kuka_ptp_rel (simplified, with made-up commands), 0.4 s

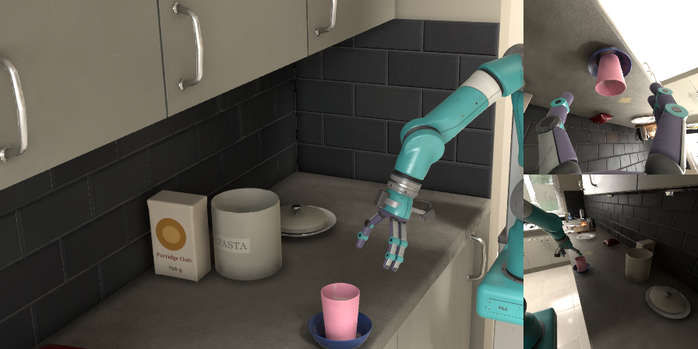R joints 37 5 117 -7 36 -101, 382 -238 169, 37 -26 -89, 60 80 2, 99, tips 0 -57 122, 10 56 124, -10 57 123. Torso joints 587. Camera 1725 308 846, -81 -48 -33, -49 87 -4

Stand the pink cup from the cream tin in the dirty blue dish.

PTP_REL {A1 0.01, A2 -0.92, A3 0.45, A4 -0.17, A5 0.54, A6 -0.12}
GRIP(100.0)
